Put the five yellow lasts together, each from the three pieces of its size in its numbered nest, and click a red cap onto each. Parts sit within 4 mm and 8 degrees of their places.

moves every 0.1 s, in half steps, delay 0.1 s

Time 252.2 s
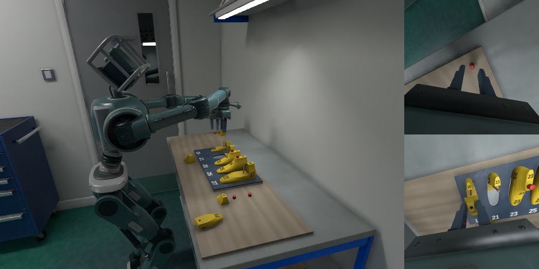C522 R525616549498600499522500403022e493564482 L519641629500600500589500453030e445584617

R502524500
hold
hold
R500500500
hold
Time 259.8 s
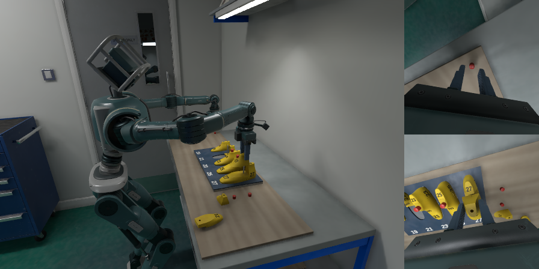C522 R539620469499600500521500402032e486565417 L519641628500600500589500453030e445584617

R500538500
R500540500
R500538500
R500528500
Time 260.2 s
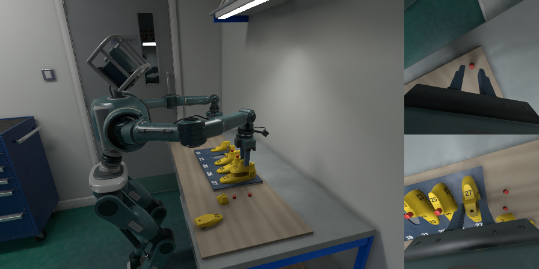C522 R539628469499600500521500402032e486568417 L519641628500600500589500453030e445584617

R500518498
hold
R500502500500500500513
hold
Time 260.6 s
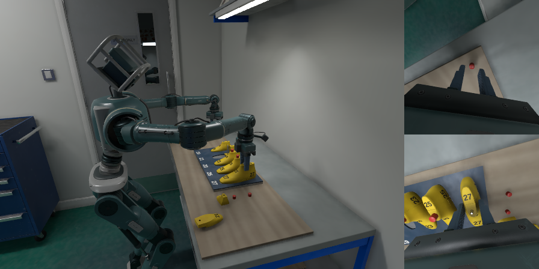C522 R539632469499600500521500402032e486570417 L519641628500600500589500453030e445584617

hold
hold
R500496500
R500472500
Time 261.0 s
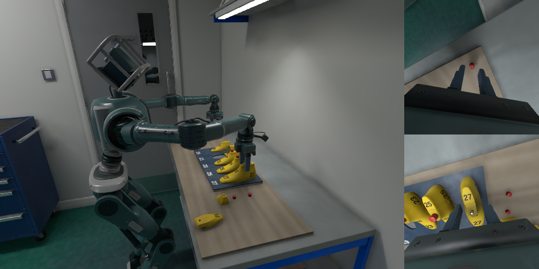C522 R539632469499600500521500402045e486570417 L519641628500600500589500453030e445584617

R500444494500502500500
R499426466500514498500
R501432434500528500486e471472466
R500478406500550500500e463492453
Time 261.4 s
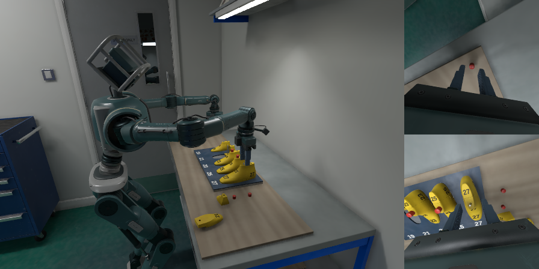C522 R539622467499600500517500402045e485567415 L519641629500600500589500453030e445584617

R502536392500564500500
R500582402500564500500
R501598424500552500500
R499588458498530500500
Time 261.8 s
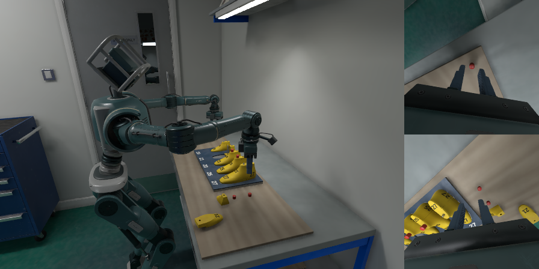C522 R540623448499600500482500402031e477569405 L519641628500600500589500453030e445584617

R500566484
R500536498
R500512500
hold
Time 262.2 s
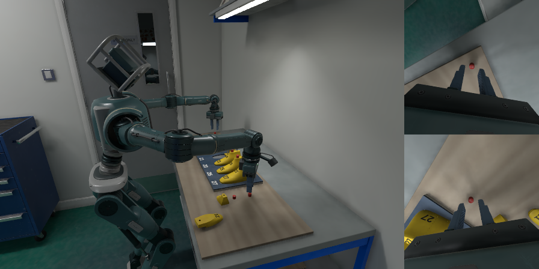C522 R540641441499600499464499407031e476574403 L519641628500600500589500453030e445584617

hold
R500518500502500500500
R502534502
R500540500
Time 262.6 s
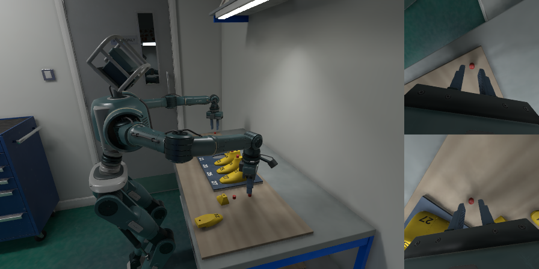C522 R540643441499600500464500407031e476574403 L519641628500600500589500453030e445584617

R500530502500500500469
R500518500
hold
hold
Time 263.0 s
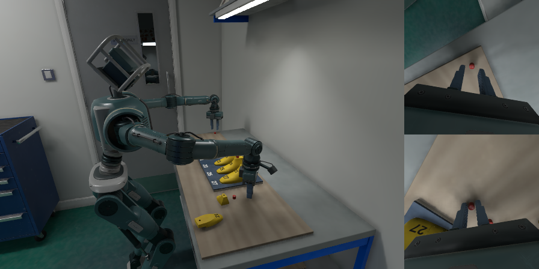C522 R540648441499600500464500407014e477576404 L519641628500600500589500453030e445584617

hold
hold
R500496502
R500474502
R500446506e496476498
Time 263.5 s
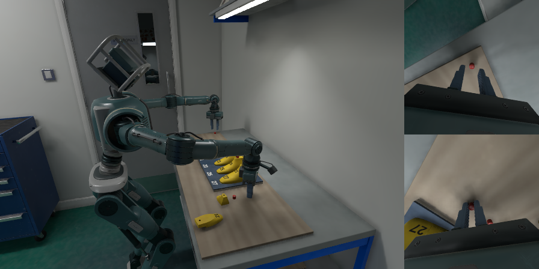C522 R540648441499600500464500407013e477576404 L519641628500600500589500453030e445584617

R498418526
R499402552
R497408580
R498424598
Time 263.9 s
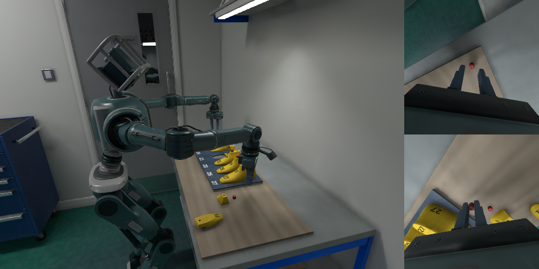C522 R540636444500600501464500407013e477571405 L519641628500600500589500453030e445584617

R496442602
R497458590
R497490556
R498518520
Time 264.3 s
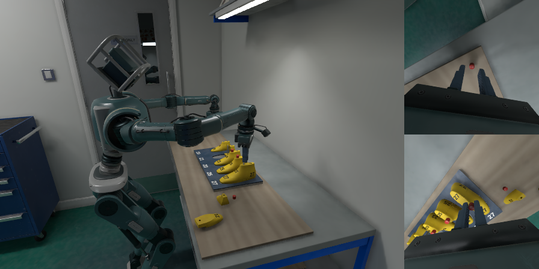C522 R539620466499600500464499407013e484565415 L519641629500600500589500453030e445584617

R500522502
hold
hold
R500500500
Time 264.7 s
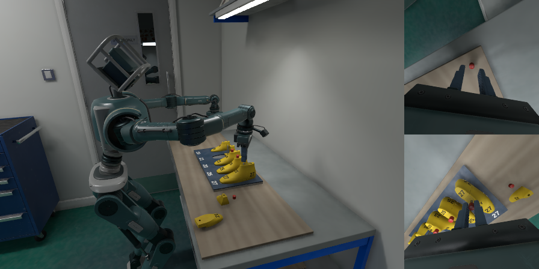C522 R539622469499600500464500407013e485566416 L519641628500600500588500453030e445584617

R500502500
R502506500 L500506500
R502510498 L500514500
R502514498 L500518500
R500516500 L500518498
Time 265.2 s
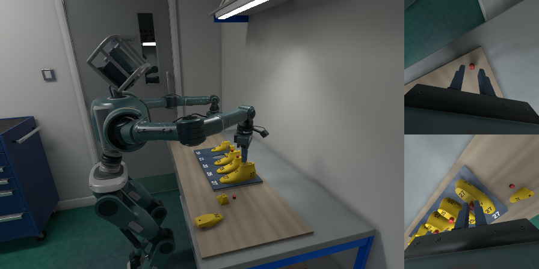C522 R539623469499600500464500407013e485567416 L519642628500600500589500453030e445585617

R498522500e500500500 L500516498
R500528500 L500516500
R500520500 L500514500
R500518500500500500500 L502514500
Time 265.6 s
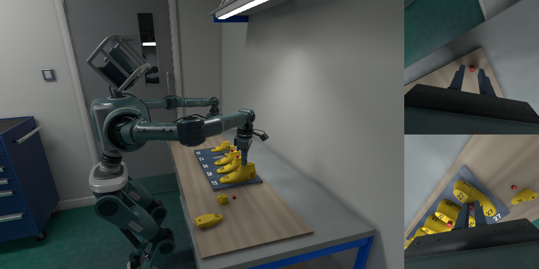C522 R539627469499600500464500407013e486567416 L519646628500600500588500453030e445586617

R500512500 L504514500
R500504500500500502513 L502512500500500500469
R500502500
R500502500500500500500
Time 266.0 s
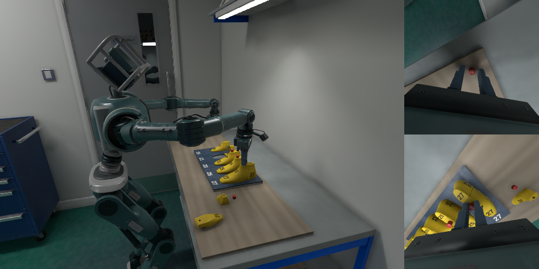C522 R539627469499600500464500407014e485567416 L519648628500600500588500453029e445588616

hold
hold
hold
R500494500 L500496500
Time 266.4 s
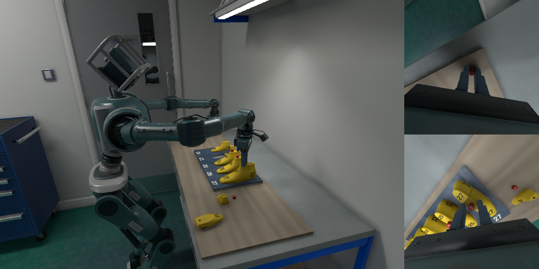C522 R539627469499600500464500407026e485567416 L519649628500600500588500453013e445588617

R498472496 L500478494
R492450488500504500500 L502458480
R469456457500526500500 L505454440
R449480425500552500536 L508464400
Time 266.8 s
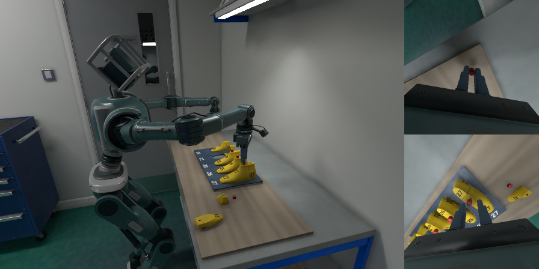C522 R538620467500600500461500408026e484566415 L520643625500600500589500454013e445586617

R445500415500570500500 L512468376
R451510425502580500500 L512468374
R455514433500586500500 L510470378
R455516435500586502500 L510470378
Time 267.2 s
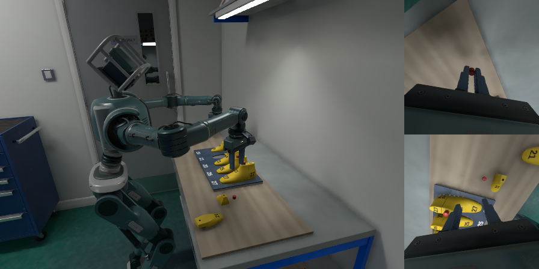C522 R527620450500600501420501440051e472568401 L522636600500600500589500453013e448583614

R453516433500586502500 L512468378
R453516433500586500500 L512468376
R453516433500586500500 L510468376
R455514433500586502500 L510470380500500500500
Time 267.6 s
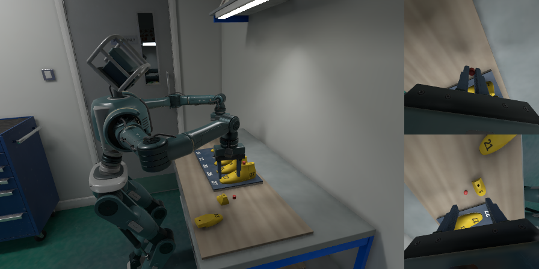C522 R518623438500600500400500491062e459574390 L524630577500600500589500454013e454581604

R455514433500586502500 L510476386
R455516433500586500500 L510484400
R453516433500586500500e428534479 L507504438
R453516431500584502500e430536483 L502524478
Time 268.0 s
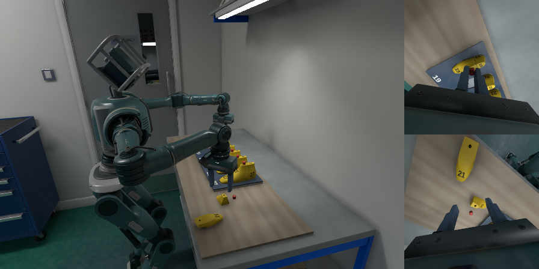C522 R507627422500600500419500559062e445579384 L527625551500600500588500453013e461577589

R449526425500576502500e424540487 L500524500
R445540423500562500500e416536491
R461552445500536500500e442526497
R484552476498514500500
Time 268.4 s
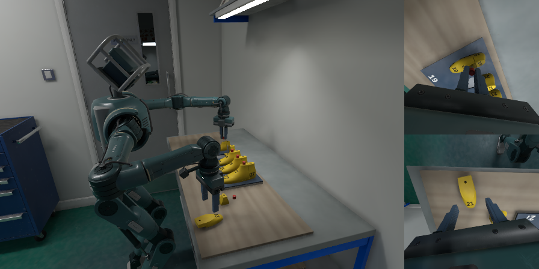C522 R498632408500600501455499589062e428587381 L527628550500600500589500454013e461579587

R498534496
hold
R500500500
hold
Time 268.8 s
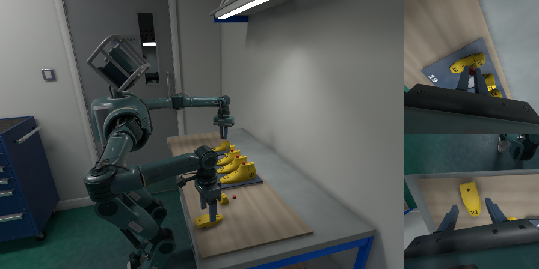C522 R496639405500600500460500592062e425589381 L527628550500600500589500454013e461579587

hold
L500502500
L502506498
L502508498
L500508498
L500508500
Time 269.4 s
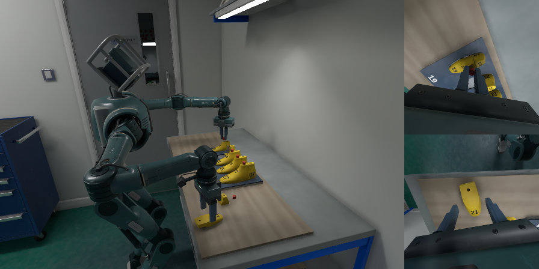C522 R496639405500600500460500592062e424589381 L527629550500600500589500453013e462580586

L500510500
L500512500
L500514500
L500512502
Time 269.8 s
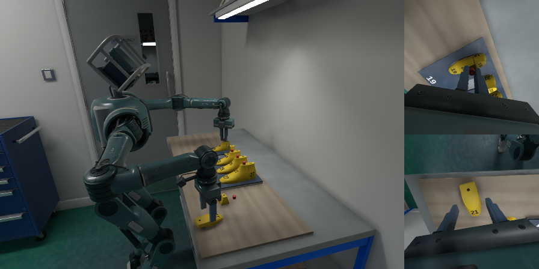C522 R496639405500600500460500592062e425589381 L527631550500600500589500453013e461581586

L500510502
L500514500
L500518500
L500518500
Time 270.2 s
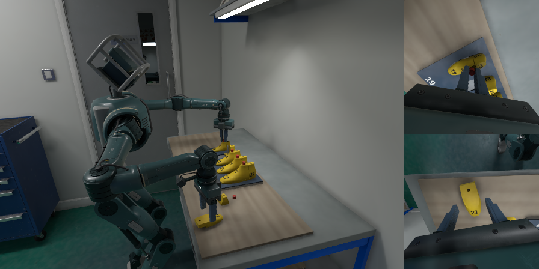C522 R496639405500600500460500592062e425589381 L527632550501600500589500453013e461581587

hold
L502502500
hold
hold
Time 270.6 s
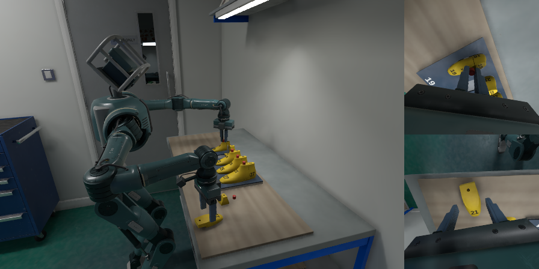C522 R496639405500600500460500592062e425589381 L527632550500600500589500453013e461581586

L500502500
hold
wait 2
R500518500
R502536500
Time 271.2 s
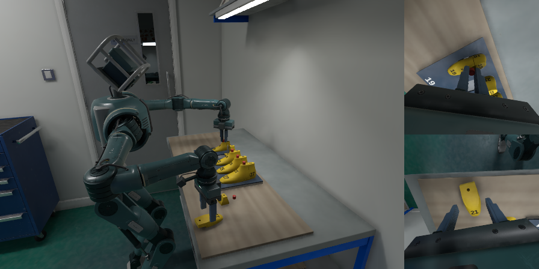C522 R496639405500600500460500592062e425589381 L527632550500600500589500454013e461581586

R502540500
R500532500500500500471 L500502500500500500513
R500518500
hold
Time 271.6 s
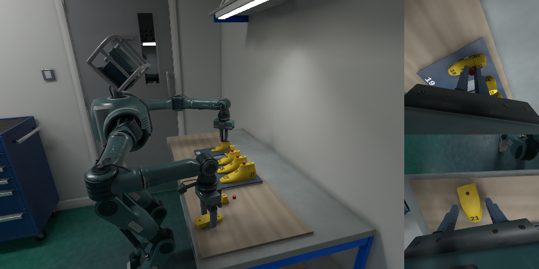C522 R496645405500600500460500592062e425588381 L527632550500600500589500454014e461581586

hold
hold
hold
R500496500 L500494500
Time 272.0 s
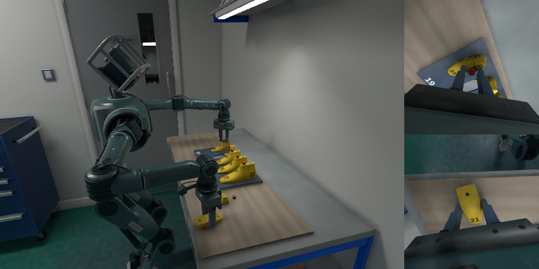C522 R496647405500600500460500592043e425588381 L527633550500600500589500454026e461581586

R500472502 L498476502
R502444510500498500500 L492456506
R509426540500488500500e526496502 L468446531
R515424574500476500500e548490503 L443452555
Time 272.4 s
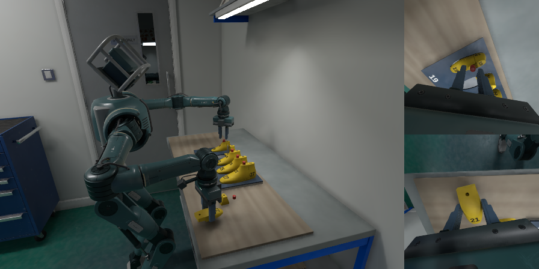C522 R496639407500600500459500591043e425588381 L526626551500600500589500453026e461579588

R522446602500454500500 L425468575
R524472614500432500500 L415484581500500502500
R524490612500420500500 L411492585
R522492606502416500500 L409492585
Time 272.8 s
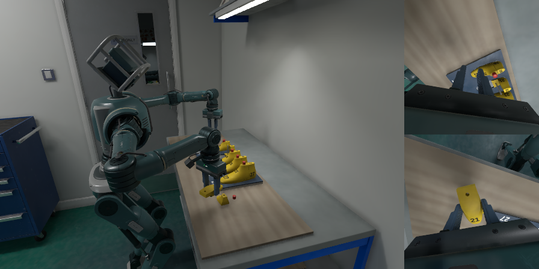C522 R501630428500600500427500569043e438583382 L510620566501600500589499453026e452577608

R522492602502416500500 L411492583
R522492602502416498500 L417494577
R522494602502416500500 L435496561
R522492602502416500500e579460551 L455496543
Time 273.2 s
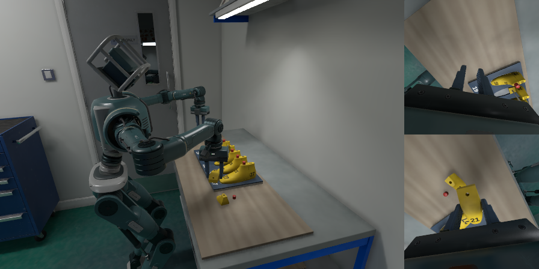C522 R505628449500600501401500514043e456575388 L492618583501600500589500454026e436578627

R522492600502416500500 L478498522
R522490600502416500500 L492500508
R520492600502416500500
R520492600502416500500
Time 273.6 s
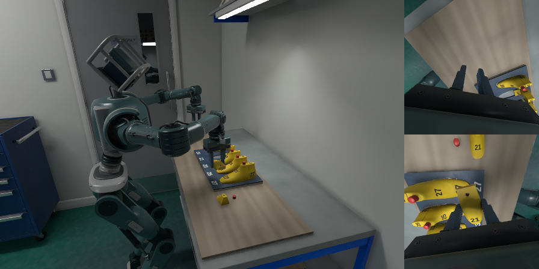C522 R509627468499600501408500460043e473568401 L488618587500600500589500453026e430578631

R520492600500414500500e561480583
R522492600500414500500e555482587
R522494600502416500500e550488591
R520494602502416500500
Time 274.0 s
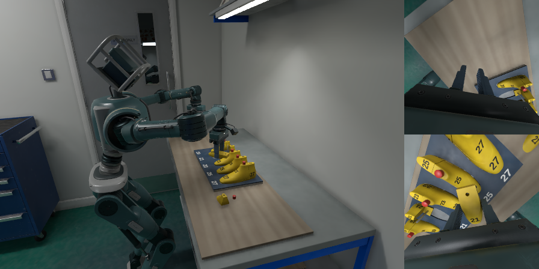C522 R513625489498600501449499414043e486564419 L488618587500600500589500453026e430578631

R522490608500418498500
R524490614500424500500
R524492618500444500500
R522498612502464500500
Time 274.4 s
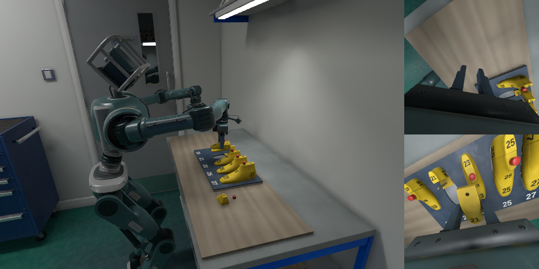C522 R517624512497600500506500400043e495563441 L488618587500600500589500453026e430578631

R515514574502484498500
R508530530
R504524504500500498500
hold
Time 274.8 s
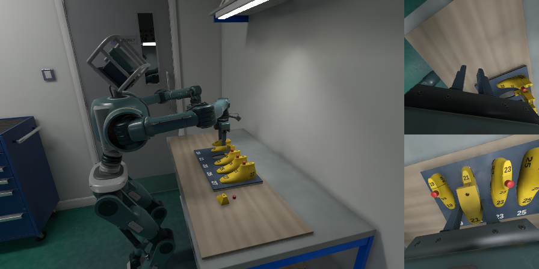C522 R520626528497600500522500402043e497566457 L488618587500600500589500454026e430578631

R500500500
hold
hold
R500506498
R500510498502500502500
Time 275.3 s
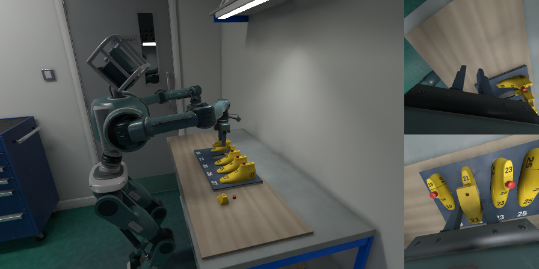C522 R520628528497600500522500402043e497567457 L488618587500600500589500453026e430578631

R500514498
R500514500
R498516500
R498516500
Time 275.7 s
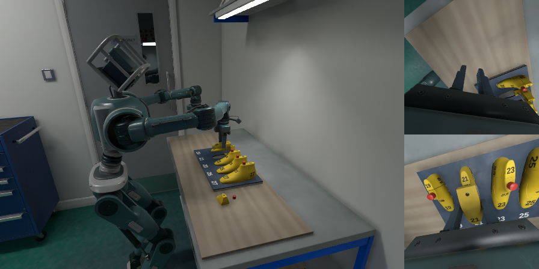C522 R521630528496600501522501402043e498568457 L488618587500600500589500454026e430578631

hold
hold
hold
R500518500e500498504
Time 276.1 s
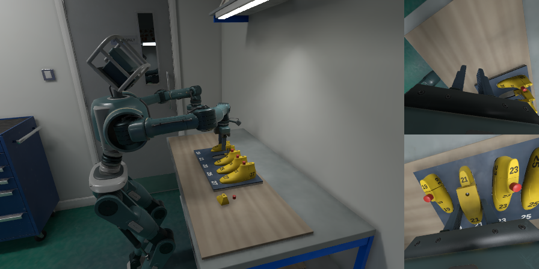C522 R520632528496600500522501402043e498569457 L488618587500600500589500454026e430578631

R500536500e502512506
R500546500e502522502
R500546500e502522502
R500538500
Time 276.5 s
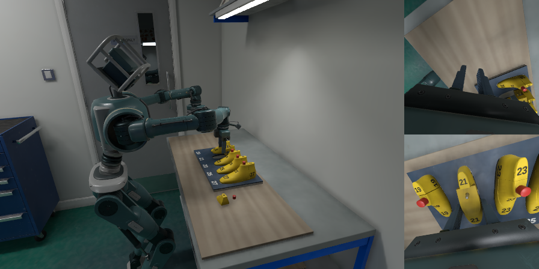C522 R520639528496600500522501402043e498571457 L488618587500600500589500454026e430578631

R500526500
R500514500
R500504500500500500513
hold
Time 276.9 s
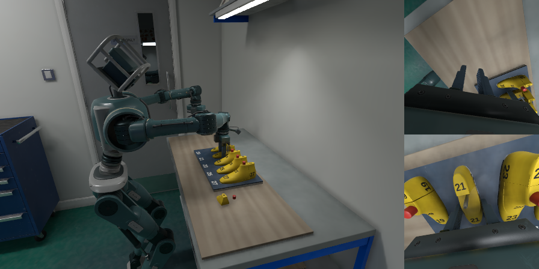C522 R520645528496600500522501402043e498574458 L488618587500600500589500453026e430578631

hold
hold
R500494500
R500470500
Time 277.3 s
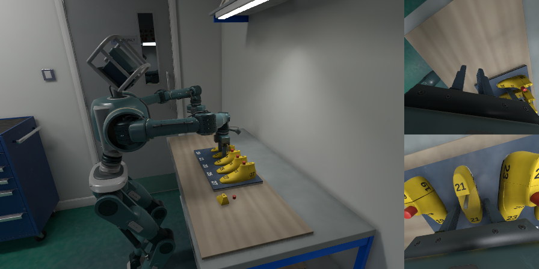C522 R520645528496600500522501402056e498574458 L488618587500600500589500453026e430578631

R500442494500502500500
R498416470500506500500
R495406442500514500486
R492432406500534500500
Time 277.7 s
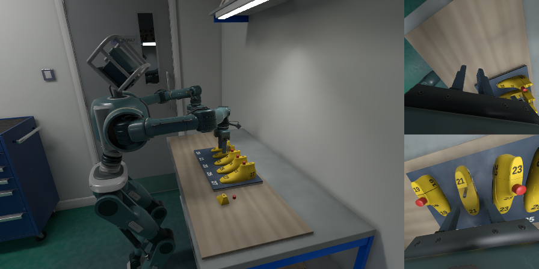C522 R520634526496600500520501402056e498569455 L488618587500600500589500454026e430578631

R488472380500552500500
R488500366498566500500e464492377
R488510362498572500500e454498381
R488514362498574500500
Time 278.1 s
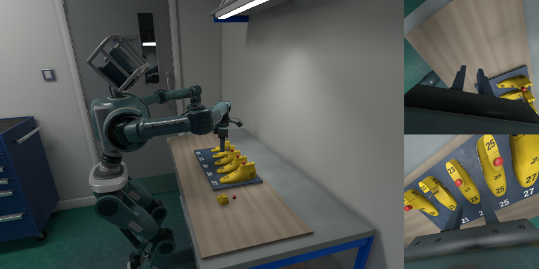C522 R518625502498600501486501401042e492564432 L488618587500600500589500453026e430578631

R488516362498574500500
R488514362498574500500
R488512362498574500500
R488514364498574500500
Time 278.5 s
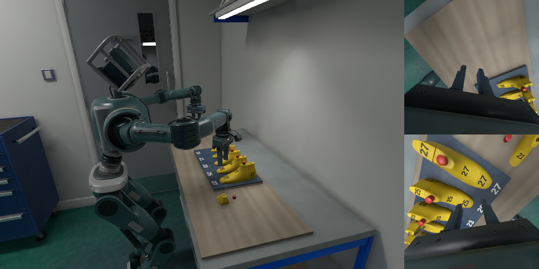C522 R516628474499600501437501422042e479567408 L488618587500600500589500453026e430578631

R488514364498570500500
R488514364498556500500
R488514372498540500500
R490524408498522502500
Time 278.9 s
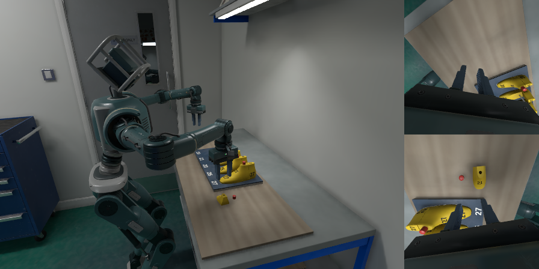C522 R514630448500600501410500457042e460574391 L488618587500600500589500454026e430578631

R495530450
R498522482
R500508494
hold
